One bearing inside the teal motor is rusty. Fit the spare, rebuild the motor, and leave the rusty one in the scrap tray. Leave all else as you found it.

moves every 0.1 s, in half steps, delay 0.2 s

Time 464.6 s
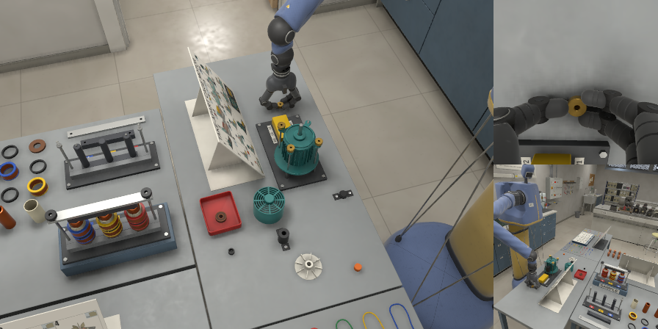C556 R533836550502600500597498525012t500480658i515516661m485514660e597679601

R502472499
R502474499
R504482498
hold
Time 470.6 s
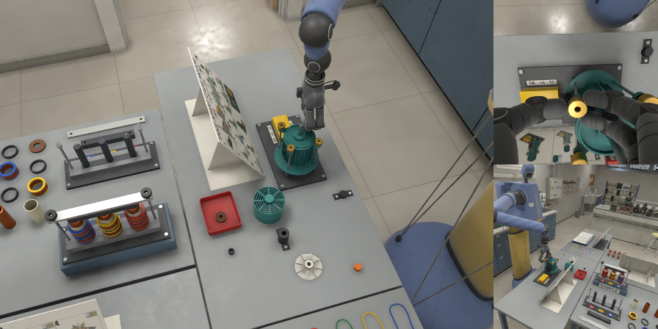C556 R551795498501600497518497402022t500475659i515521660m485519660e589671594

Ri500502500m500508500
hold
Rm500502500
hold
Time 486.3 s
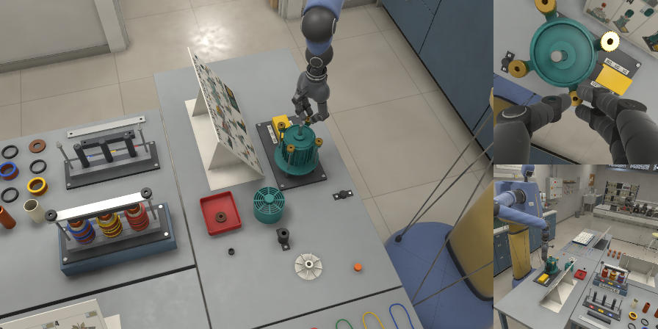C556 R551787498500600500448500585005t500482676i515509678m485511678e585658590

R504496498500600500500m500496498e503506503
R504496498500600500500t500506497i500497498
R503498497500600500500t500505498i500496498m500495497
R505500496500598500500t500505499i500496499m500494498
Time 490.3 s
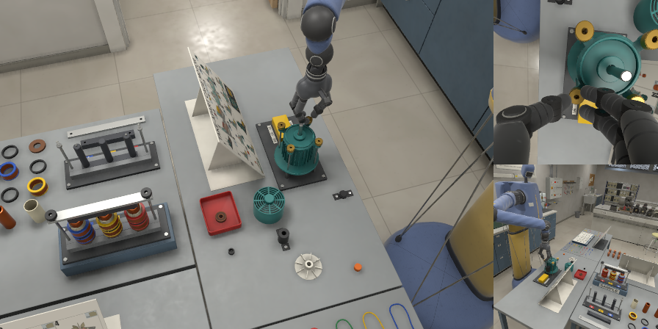C556 R551787498500600500413500451013t500482677i515518678m485517678e588667593

R504498498500400500500
R502496499500400500500
R504496498500400500500e500496500
R502496499500400500500
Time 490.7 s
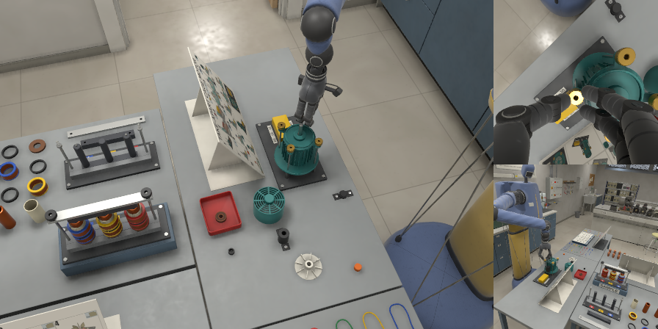C556 R551787498500600500468500405013t500482677i515517678m485517678e587666592

R504498498500400500500
R503498497500402500500e501494502
R503496497498400501500
R502496499500402500500
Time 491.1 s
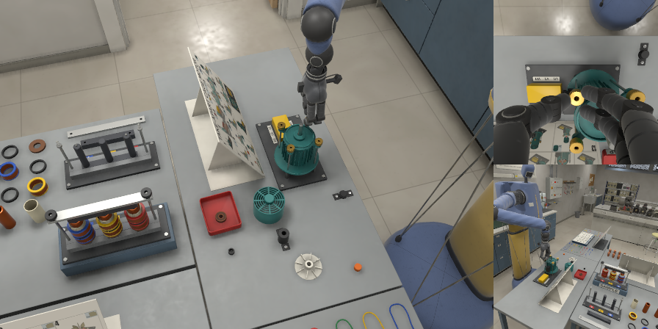C556 R551787498500600500539500408013t500482677i515517678m485517678e586665592

R502496499500400500500e501494502
R502498499500400500500
R502496499500402500500
R504498498500400500500e500494500
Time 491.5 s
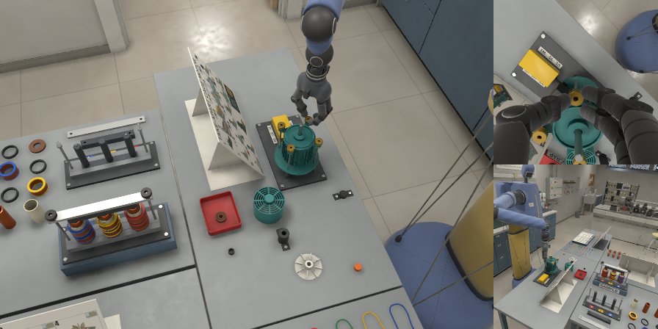C556 R551787498500600500590500456013t500482677i515517678m485517678e586663592

R503496497498400501500
R503496497498402501500
R504498498500400500500e500494500
R502496499500400500500
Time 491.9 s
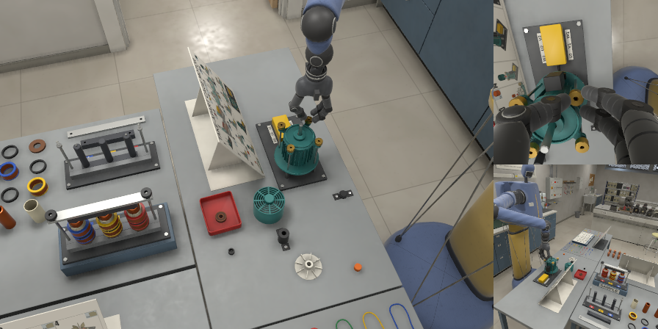C556 R551787498500600500596500526013t500482677i515517678m485517678e586662592

R501496497500400500500
R504498498500400500500e501494502
R504498498498402501500
R502496499498402501500
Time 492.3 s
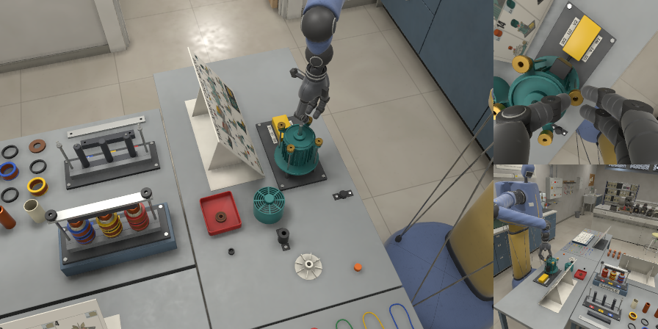C556 R551787498500600500554499584013t500482677i515517678m485517678e585661591

R504498498500400500500e503496501
R503496497500398500500
R501498497500400500500e500496500
R502496499500400500500
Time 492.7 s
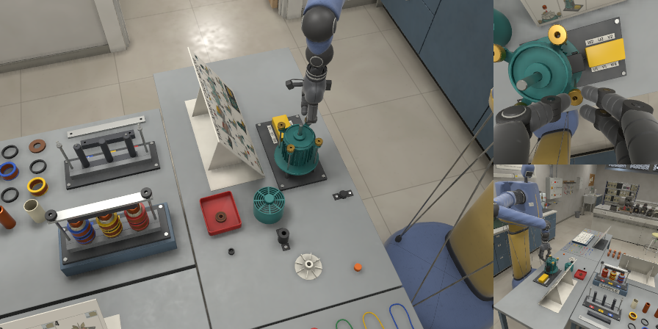C556 R551787498500600500485500599013t500482677i515517678m485517678e585659590

R504502498500400500500e501494502
R504502498500402500500
R502496499500434500500
R502496499500472500500
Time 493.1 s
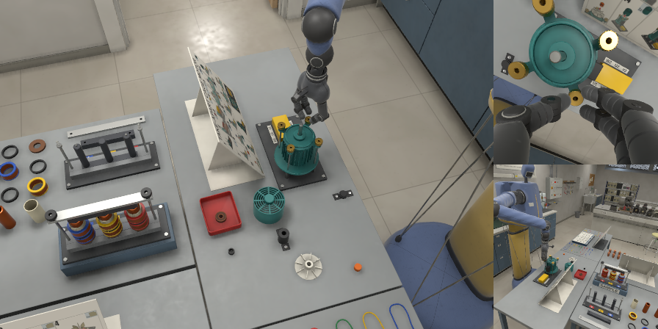C556 R551788497500600500424500564013t500481677i515517678m485517678e585658590

hold
R504498498
Rt500503500i500497500m500498500
Rt500505500i500495500m500496500
Rt500506500i500495500m500495500
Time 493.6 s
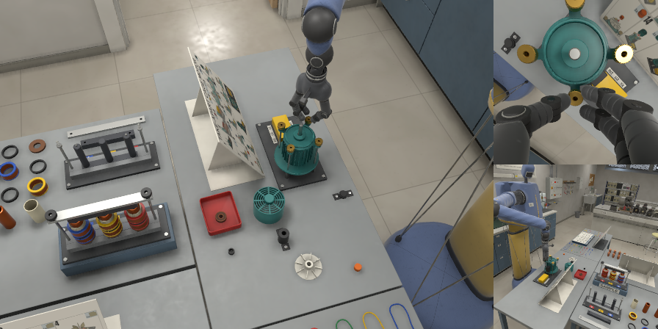C556 R551788498500600500416500554012t500482677i515517678m485517678e585658590

R502498499500502500500t500500499i500495500m500495500
R502498499500506500500i500495500m500495500
R502498499500518500500t500498499i500495500m500495500e500496500
R502498499500532500500t500501500i500499500m500499500
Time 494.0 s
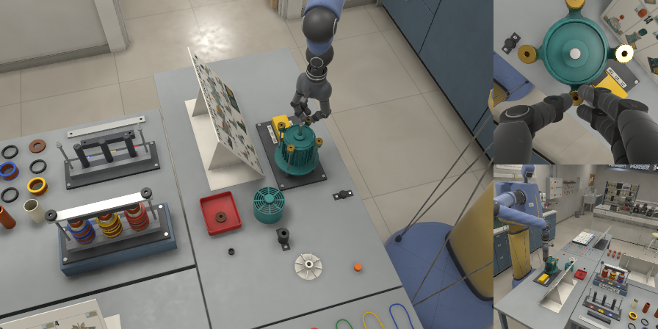C556 R551788498500600500417500556005t500484677i515511678m485511678e585658590

R502498499501558502500t500504499i500498498m500499499
R504498498501582502500t500508498i500496498m500497498
R504496498500596500500t500510497i500493497m500494497
R504498498500600500500t500509497i500492497m500492497e503506501
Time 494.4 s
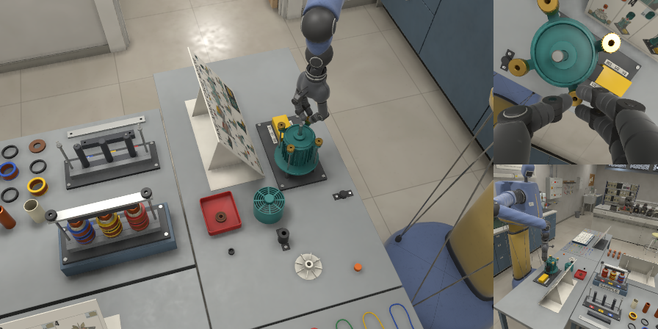C556 R551787498500600500445500584002t500485676i515509678m485510678e585658590

R504498498500600500500t500508497
R503498497503598501500
R503498497502600499500
R503498497500600500500e503508501
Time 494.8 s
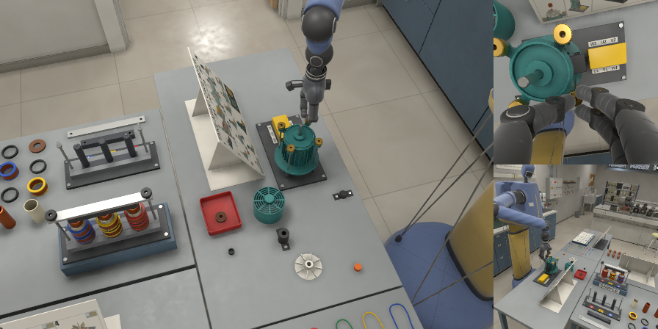C556 R551787498500600500514500599000t500488675i515508678m485510678e586660591

R503498497501602502500
R503498497501600502500
R501498497500600500500
R501500497500600500500
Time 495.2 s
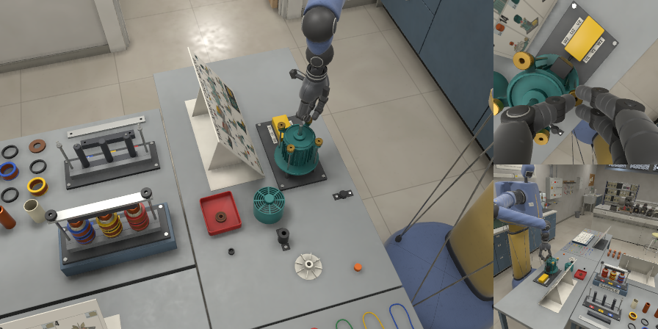C556 R551787498500600500576500564000t500488675i515509678m485510678e586662591

R501498497500600500500
R501498497500600500500
R499500498500600500500
R499500498501600502500
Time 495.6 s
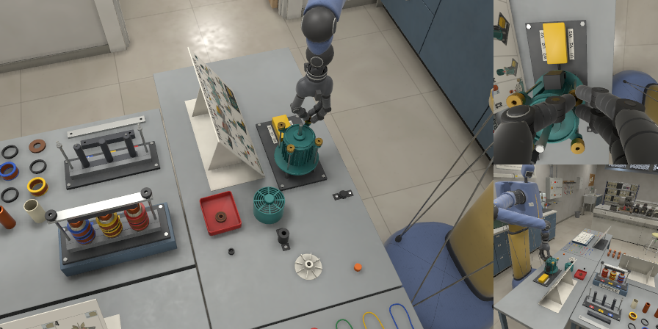C556 R551787498500600500600500498000t500488675i515509678m485510678e587665592

R499500498503600501500
R499500498500598500500e497488499
R499498498500598500500
R500498500501600502500
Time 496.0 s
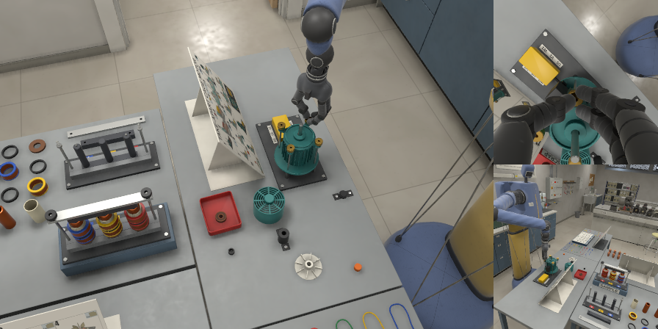C556 R551787497501600500574500432000t500489675i515509678m485511678e587665592

R500498500501602502500e504508505
R500498500501602502500
R500498500501600502500
R500500500501600502500e503506503
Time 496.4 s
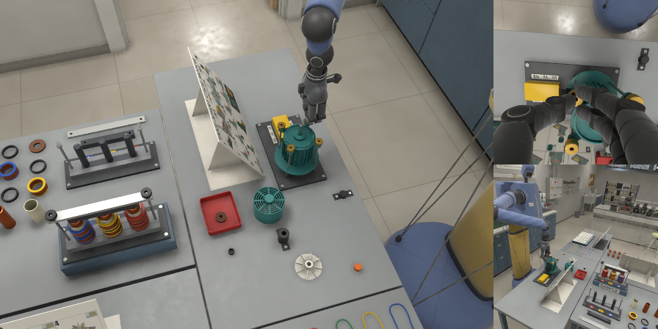C556 R551787497500600500510500401000t500489675i515509678m485511678e587666592

R500500500500598500500
R500498500502598499500
R501498502502600499500
R501498502501602502500
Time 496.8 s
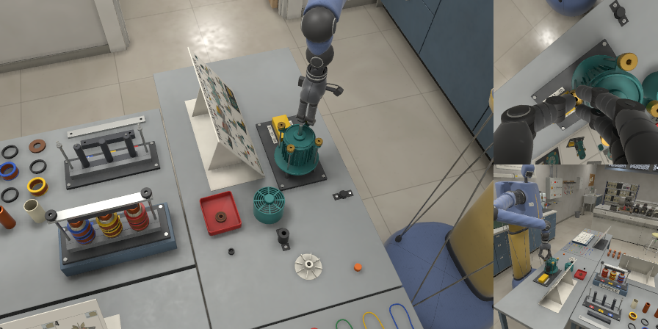C556 R551788497500600500442500418000t500489675i515509678m485511678e587667592

R501498502501600502500e503500503
R501498502503600501500
R503498501502598499500
R503498501500574500500
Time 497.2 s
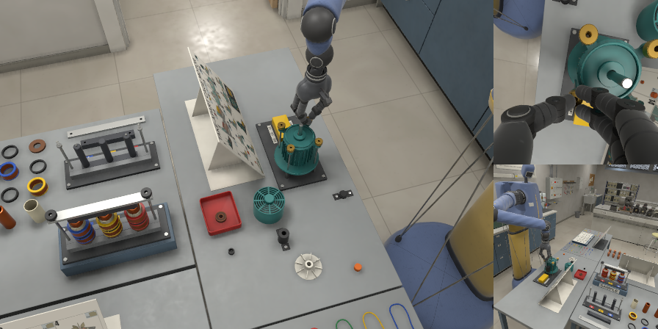C556 R551788497500600500402500478000t500488676i515509678m485510678e587668592

R503498503501536502500
hold
hold
hold
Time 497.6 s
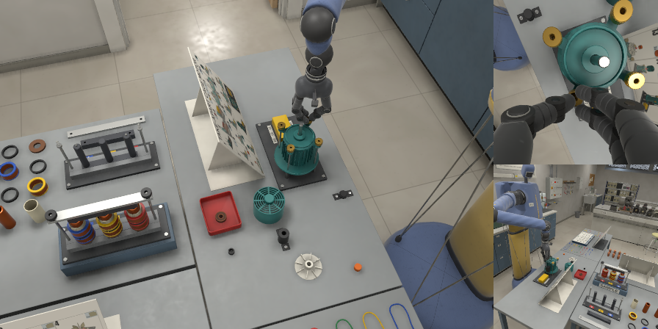C556 R551788497500600500401500512000t500488676i515509678m485510678e588669593

R503498501500498500500t500506497i500494497m500494497
R503496501500492500500t500501499i500500498m500499498
R503496501500478500500t500495501i500506500m500505500
R503494501503462501500t500494501i500508500m500507500e501494502
R504494500503436501500t500493502i500509501
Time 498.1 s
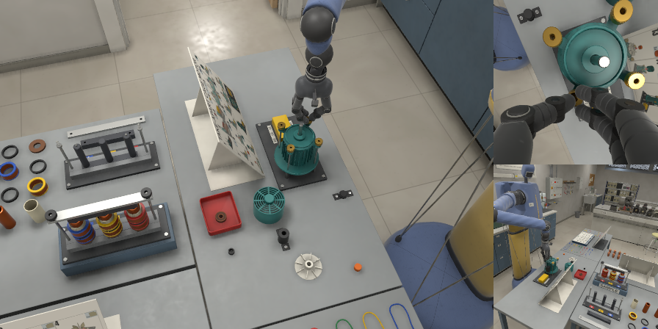C556 R551788497500600499400500508000t500488675i515509678m485511678e588669593

R504496498500412500500i500505500e500492500
R504498498500400500500t500499500i500502500m500501500
R501494497500400500500
R504496498500402500500e499494498
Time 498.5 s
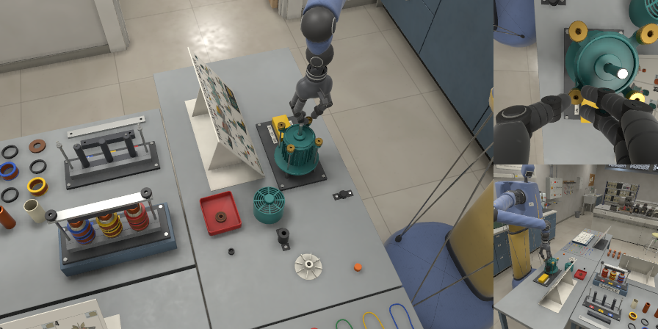C556 R551787498500600500409500458013t500481677i515517678m485517678e587668593

R504498498500402500500
R504498498500400500500
R501496497500400500500e500494500
R501496497500400500500
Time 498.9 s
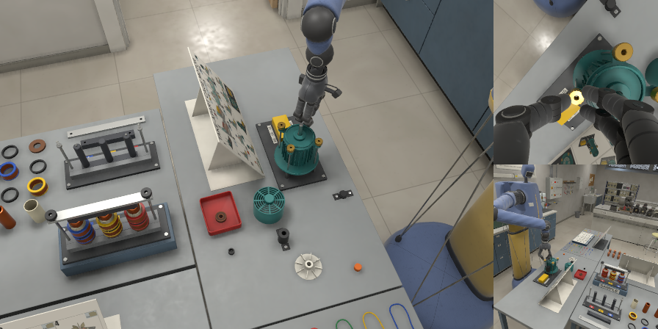C556 R551787498500600500459500409013t500482676i515517678m485517678e587667593

R501496497500402500500
R504498498500400500500e503496501
R504498498500400500500
R504496498500402500500
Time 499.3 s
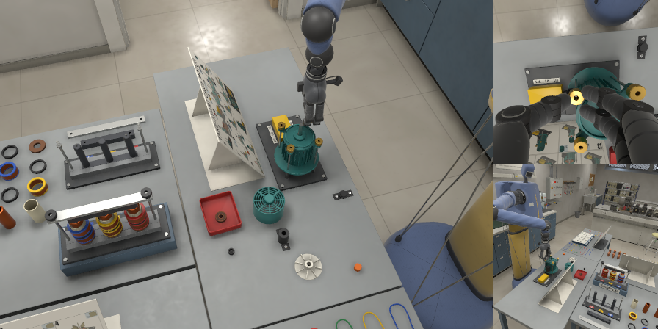C556 R551787498500600500530500405013t500482676i515517678m485517678e587665592

R502496499500402500500e502496504
R502496499500400500500
R502498499500400500500e500492500
R504498498500400500500
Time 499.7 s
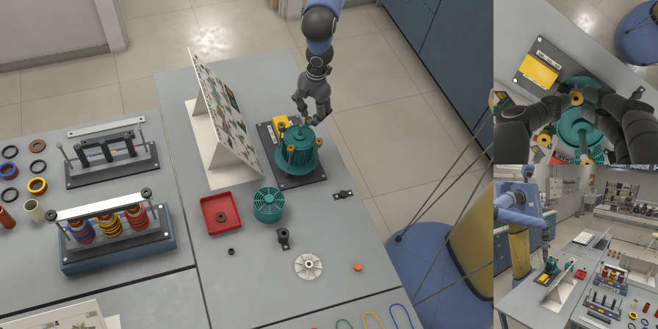C556 R551787498500600500585500448013t500482676i515517678m485517678e586664592

R503496497500400500500
R503496497500400500500e501494502
R502498499500400500500
R501496497498402501500e503492503
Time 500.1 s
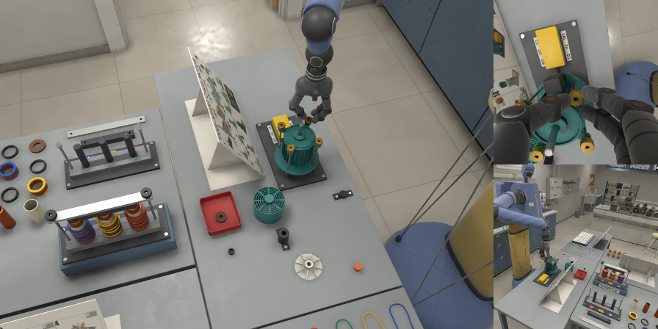C556 R551787498500600500598500518013t500482676i515517678m485517678e586663591

R504498498500400500500
R504496498500400500500
R504496498500400500500e500494500
R502496499498400501500
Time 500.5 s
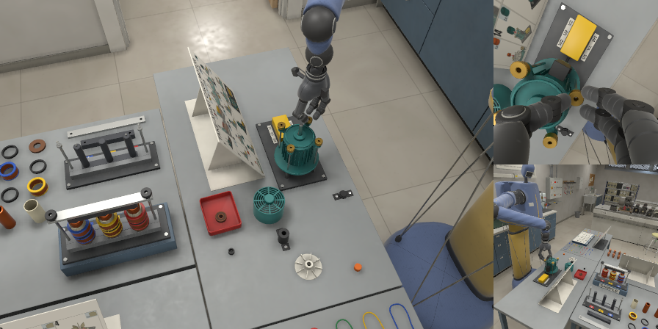C556 R551787498500600500562500579013t500482676i515517678m485517678e586661591

R501498497498400501500
R504500498500400500500e502496499
R503498497500402500500
R504498498500400500500
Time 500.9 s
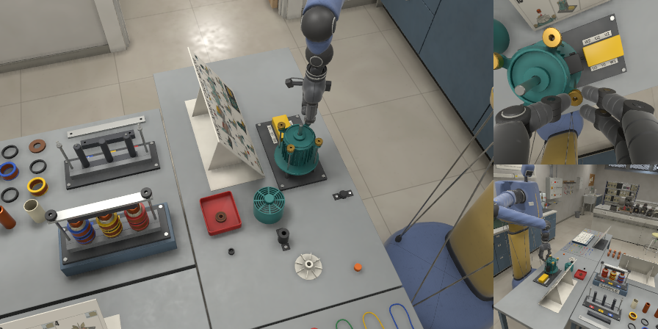C556 R551787498500600500494500600013t500482676i515517678m485517678e585659590

R502496499500400500500e500490500
R502500499500404500500
R502498499500432500500
R504500498500470500500
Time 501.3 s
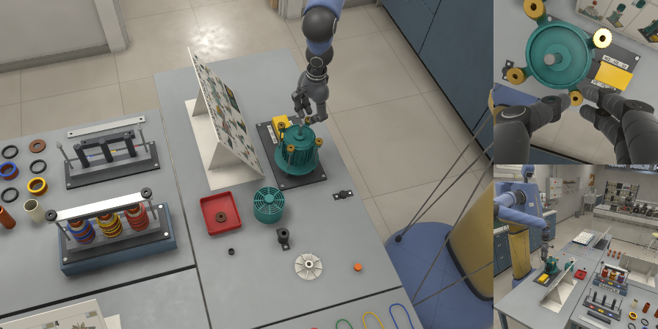C556 R551787498500600500430500571013t500482676i515517678m485517678e585657590

R504498498
hold
Rt500502500i500498500m500497500
Rt500504500i500496500m500495500
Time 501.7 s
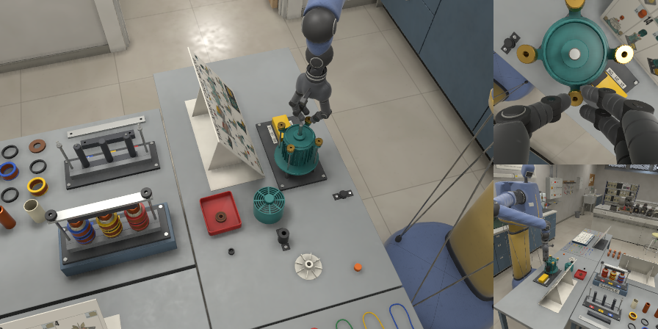C556 R551788498500600500416500554012t500482676i515517678m485517678e585658590

Ri500496500m500495500
R502496499500502500500t500505500i500496500m500495500
R502496499500506500500t500505500i500495500m500495500
R502498499500518500500t500505500m500495500
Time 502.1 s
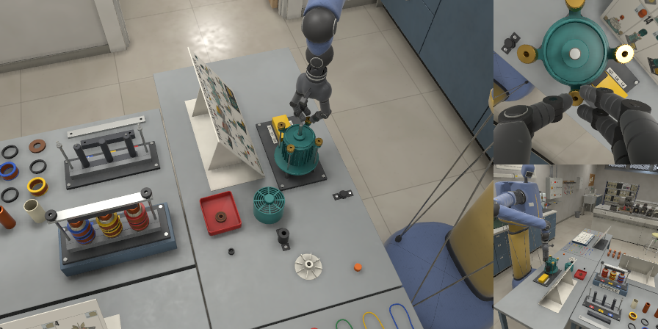C556 R551788498500600500416500555005t500485677i515514678m485512678e585658590

R501500497500532500500t500505500i500495500m500496500
R501500497500558500500t500502499i500499500m500498499e500502500
R501500497501584502500t500505497i500497498m500495497
R502502499503596501500t500508496i500495497m500492496
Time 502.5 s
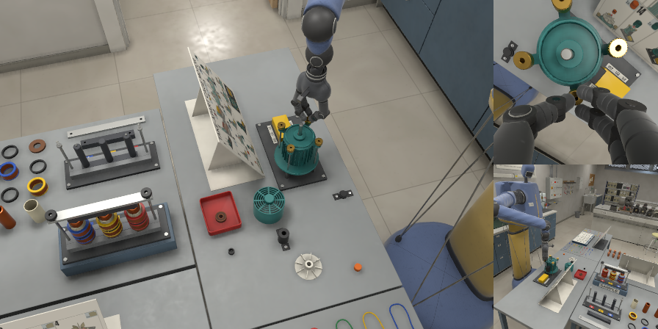C556 R551787498500600500432501573000t500489677i515510678m485510679e585658590

R504500498501600502500t500510496i500493497m500491496
R502500499501600502500t500510496e506510504
R502500499500602500500
R501500497500600500500
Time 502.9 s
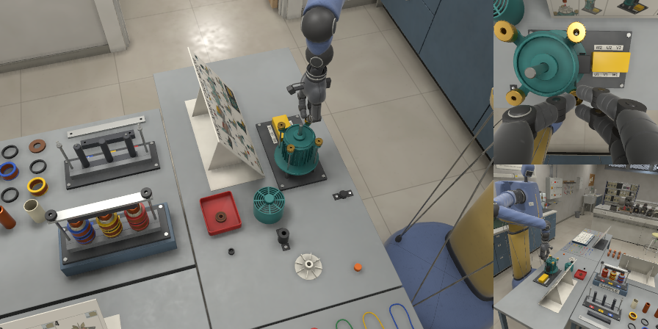C556 R551787498500600500496500600000t500489676i515510678m485510678e585660591

R501500497502598499500e502510504
R501500497503600501500
R501500497503602501500e501504502
R502500499501600502500
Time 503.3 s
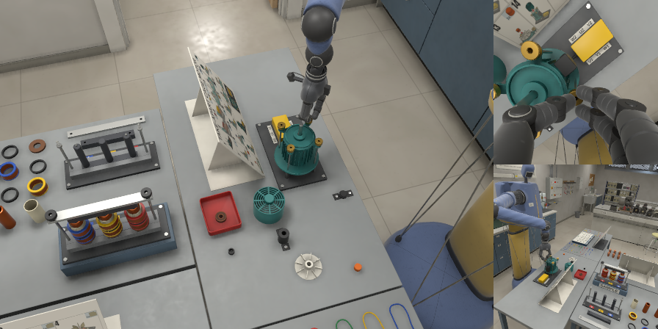C556 R551787498500600500563500577000t500489676i515510678m485510679e586662591

R502500499500600500500
R502500499500600500500
R502500499503600501500
R502500499503600501500
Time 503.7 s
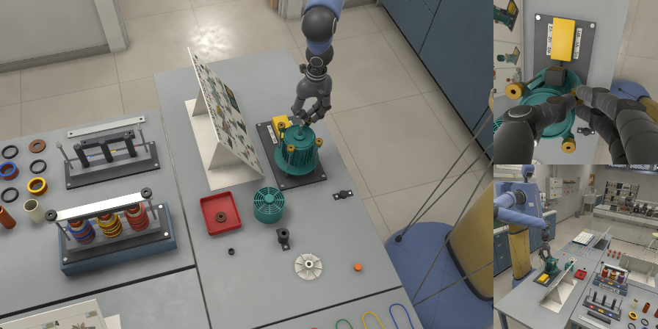C556 R551787497500600499599500516000t500489676i515510678m485510679e586663592

R502500499500600500500e502500504
R500500500500600500500
R502500499501600502500
R502500499503600501500e501510502
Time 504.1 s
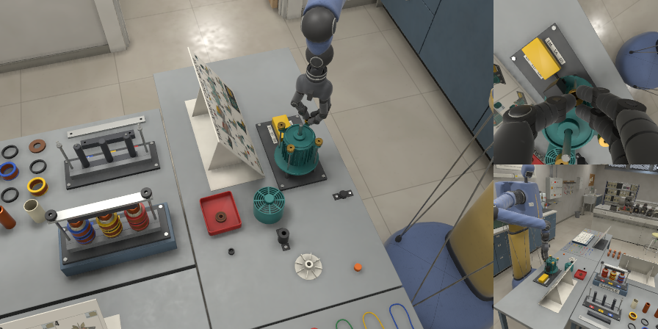C556 R551788497500600500585500447000t500489676i515510678m485511679e586664592

R502500499502602499500
R500500500500600500500e503506503
R502500499501600502500
R502500499501600502500
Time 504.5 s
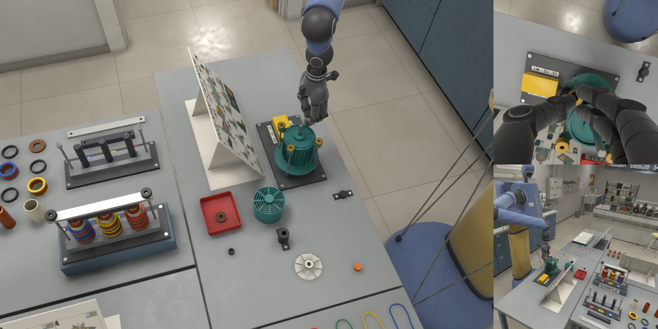C556 R551788497500600500528500404000t500489676i515510678m485511679e587666592

R500500500500600500500e503508503
R500500500500602500500
R502500499502600499500
R502500499503598501500e504510505
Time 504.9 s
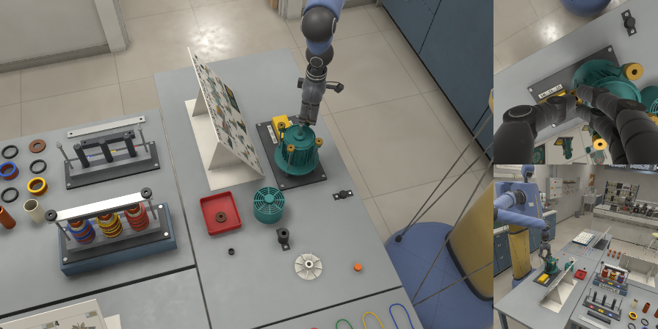C556 R551788497500600500457500410000t500489676i515510678m485510679e587667593

R502500499501602502500
R502500499501602502500e504502505
R503500501500600500500
R502500499500598500500
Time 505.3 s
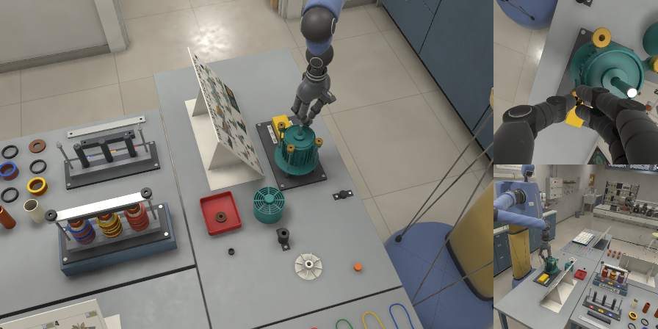C556 R551788497500600500408500461000t500489676i515509678m485510679e587668593

R502500499500576500500
hold
R502500499501508502500
hold
